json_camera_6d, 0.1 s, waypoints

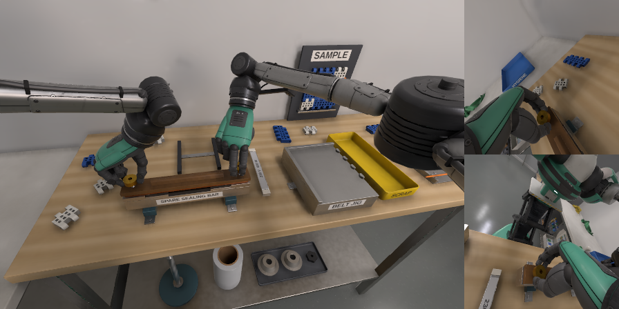R 19 27 512, -3 78 62, -23 60 -77, 21, tips 15 29 124, 24 64 125, 7 66 125, -10 43 56, -22 42 51. L -227 54 473, -3 77 64, 100 1 4, 21, tips 16 -28 124, 24 -63 125, 7 -65 125, -11 -43 56, -22 -42 51. Base. Head -12 31. Camera 1298, 3 -78 -63
{"right": {"position": [0.019, 0.027, 0.512], "rotation": [0.972, 0.170, -0.162, -0.232, 0.599, -0.767], "gripper": 0.021, "thumb": [0.015, 0.029, 0.124], "index": [0.024, 0.064, 0.125], "middle": [0.007, 0.066, 0.125], "ring": [-0.010, 0.043, 0.056], "little": [-0.022, 0.042, 0.051]}, "left": {"position": [-0.227, 0.054, 0.473], "rotation": [-0.029, -0.638, 0.769, 0.999, 0.005, 0.042], "gripper": 0.021, "thumb": [0.016, -0.028, 0.124], "index": [0.024, -0.063, 0.125], "middle": [0.007, -0.065, 0.125], "ring": [-0.011, -0.043, 0.056], "little": [-0.022, -0.042, 0.051]}, "base": [0.000, 0.000, 0.000], "head": [-0.202, 0.549]}

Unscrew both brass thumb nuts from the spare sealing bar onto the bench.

{"right": {"position": [0.018, 0.027, 0.511], "rotation": [0.971, 0.170, -0.168, -0.237, 0.606, -0.759], "gripper": 0.006, "thumb": [0.014, 0.045, 0.119], "index": [0.022, 0.057, 0.123], "middle": [0.006, 0.055, 0.121], "ring": [-0.010, 0.041, 0.057], "little": [-0.021, 0.041, 0.052]}, "left": {"position": [-0.228, 0.055, 0.470], "rotation": [-0.020, -0.638, 0.769, 0.999, 0.011, 0.035], "gripper": 0.006, "thumb": [0.015, -0.045, 0.119], "index": [0.022, -0.055, 0.123], "middle": [0.006, -0.056, 0.122], "ring": [-0.011, -0.043, 0.056], "little": [-0.022, -0.042, 0.051]}, "base": [0.000, 0.000, 0.001], "head": [-0.195, 0.552]}
